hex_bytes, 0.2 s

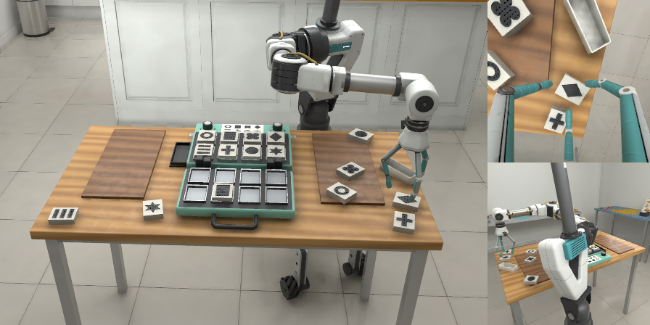R 475 922 1325, 1 100 0, 91 -1 -41, 77, tips 0 -45 199, 39 23 199, -39 23 199. Base. Camera 976, 0 53 85, 100 0 0

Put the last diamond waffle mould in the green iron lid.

7FF7F690580080080092280081C8007DD7EC8008107F0800800800800
